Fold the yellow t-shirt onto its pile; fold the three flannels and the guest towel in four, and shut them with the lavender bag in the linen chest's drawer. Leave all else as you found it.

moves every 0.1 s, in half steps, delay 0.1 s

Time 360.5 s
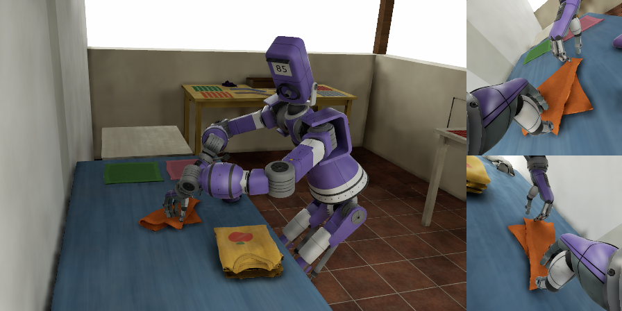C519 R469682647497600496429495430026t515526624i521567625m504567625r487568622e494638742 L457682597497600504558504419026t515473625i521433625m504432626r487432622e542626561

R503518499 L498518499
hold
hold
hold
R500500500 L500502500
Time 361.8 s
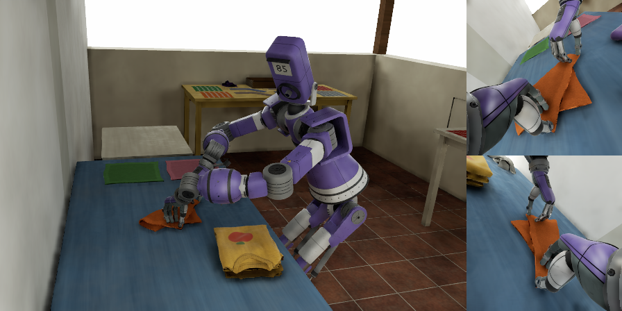C519 R469687647496600496429494430025t515527624i521567625m504567625r487568622e496642741 L456687597497600504557506418025t515473625i521433625m504433625r487432622e541629563

Ri500501501
R500508500
Rm499501501
L500508500
hold
Rt500503500i500498500m501500500r500496500 Lt500495499i500501500r500505500
Rt501508499i500495499m501498500r500494500 L503510499t501486496i500506498m500503499r500506500
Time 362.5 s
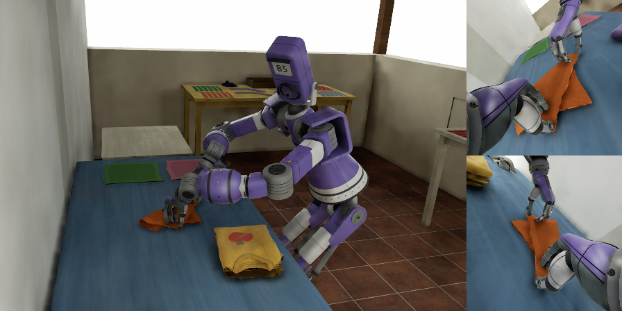C519 R470687647496600496429494430025t515526624i521567625m504567625r487568622e496642741 L456687597496600505557506418025t515473625i521433625m505433625r487432622e540629563

R500510500t501514497i500492498m500496499r500494500 Lt502477493i499511497m500505499
R500510500t501510497r500495500 L501508498t502479493i499511497m500505499
Rt501509497i500493498m500496499 Lt502484493i499510497m500505499r500501500
Rt500502499i500496499m500498500r500497500 L501508498t501489495i500509497m500505499r500502500
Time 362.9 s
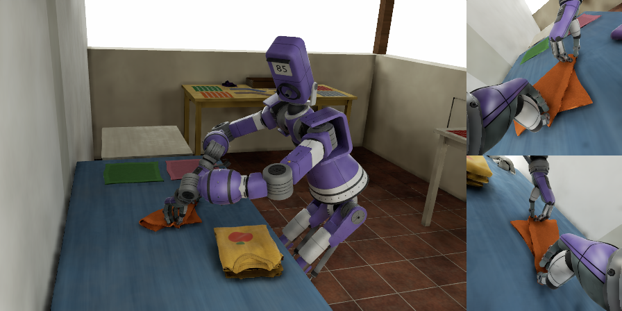C519 R469687646496600496429494430010t516538622i521562624m504564624r487562622e496642741 L456687597497600505557506418003t516456620i521440623m504436624r487438622e540629563

Rt500507498i500493498m500497500 Lt501488495i500510497m500506499
R499508502t500509497i500492498m500497499 Li500511497r500502500
Rt501514495i499489497m500495499r500498499 Lt501487494i500512497m500506499r500502500
R499510502i499491497m500495499r500497499 L501508498m500506498r500502500
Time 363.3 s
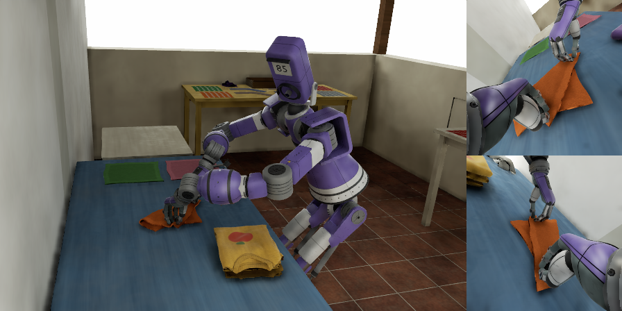C519 R469688646496600496429494430000t516546619i521556623m504561623r487560622e496642741 L456687597496600505557506418001t517455620i521440624m504438624r487440622e540629563

Rt501506498i500493498r500497500 Lt501485493i499512496m500507498r500502500
Rt500488505i501505502m500503502r500501500 L501510498t501484493i499512495r500502500
R499510502t500495503i500501501m500502502r500498500
Rt499489504i500503502r500501500 Li499513495m500507498
